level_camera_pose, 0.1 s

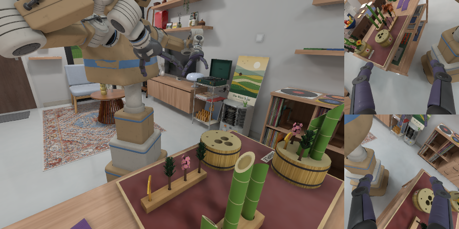R -38 89 639, 35 66 67, 94 -23 -27, 126, tips 0 -74 146, 0 74 147. L 132 134 975, -14 65 -75, -83 33 45, 126, tips 0 75 146, 0 -74 147. Base. Camera 421, 1 39 92, 100 -2 0
R491522410535566567594477473126t500500500i500500500 L533533494486565425417533545126t500500500i500500500 B500500500

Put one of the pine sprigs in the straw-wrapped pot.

R491523410t500503500i500497500
